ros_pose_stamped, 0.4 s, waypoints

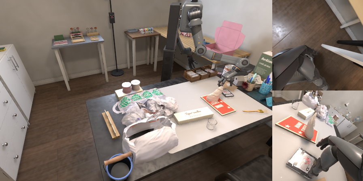R 436 -419 825, 3 -5 -100, -89 -46 0, 87, tips 16 -5 124, 28 99 125, 6 98 125, -13 40 67. L 212 236 655, 63 -66 -41, 11 -45 89, 96, tips 17 13 122, 29 -106 123, 6 -107 125, -18 -107 121. Base. Camera 46 -1686 1570, -26 76 -59, 95 31 -1
right_pose: {position: {x: 0.4360, y: -0.4195, z: 0.8246}, orientation: {x: 0.853, y: -0.522, z: 0.027, w: 0.015}}
right_gripper: {position: 0.0867}
right_thumb: {thumb_x: 0.0165, thumb_y: -0.0048, thumb_z: 0.1242}
right_index: {index_x: 0.0283, index_y: 0.0986, index_z: 0.1251}
right_middle: {middle_x: 0.0056, middle_y: 0.0981, middle_z: 0.1249}
right_ring: {ring_x: -0.0131, ring_y: 0.0402, ring_z: 0.0666}
left_pose: {position: {x: 0.2118, y: 0.2355, z: 0.6553}, orientation: {x: 0.810, y: 0.220, z: 0.257, w: 0.478}}
left_gripper: {position: 0.0960}
left_thumb: {thumb_x: 0.0169, thumb_y: 0.0126, thumb_z: 0.1220}
left_index: {index_x: 0.0291, index_y: -0.1060, index_z: 0.1235}
left_middle: {middle_x: 0.0056, middle_y: -0.1069, middle_z: 0.1246}
left_ring: {ring_x: -0.0180, ring_y: -0.1070, ring_z: 0.1210}
base: {forward: 0.0000, left: 0.0000, turn_left: 0.000}

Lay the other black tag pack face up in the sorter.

right_pose: {position: {x: 0.4589, y: -0.4321, z: 0.8158}, orientation: {x: 0.849, y: -0.529, z: 0.001, w: 0.017}}
right_gripper: {position: 0.0868}
right_thumb: {thumb_x: 0.0166, thumb_y: -0.0045, thumb_z: 0.1243}
right_index: {index_x: 0.0282, index_y: 0.0985, index_z: 0.1251}
right_middle: {middle_x: 0.0056, middle_y: 0.0983, middle_z: 0.1249}
right_ring: {ring_x: -0.0132, ring_y: 0.0404, ring_z: 0.0661}
left_pose: {position: {x: 0.2118, y: 0.2356, z: 0.6553}, orientation: {x: 0.810, y: 0.220, z: 0.257, w: 0.478}}
